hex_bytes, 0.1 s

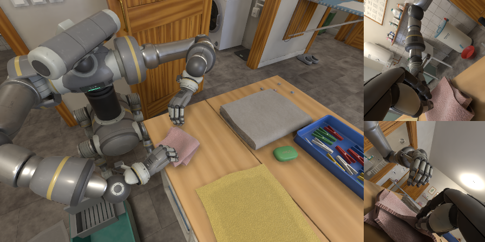R -36 519 321, 56 67 48, 50 -74 44, 0, tips 14 34 106, 19 46 106, 2 40 107, -11 38 103, -23 40 92. L -17 471 425, 4 91 -41, 66 28 70, 1, tips 12 -32 104, 17 -46 106, 4 -46 105, -11 -47 102, -23 -49 92. Camera 563, 0 74 67, 100 0 0

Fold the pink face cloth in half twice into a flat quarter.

7E37F07F67FA8367CCFE8800800800800800800800800800800800800800800800800800800800800800FAC800800800800800800800800800800800800800800800
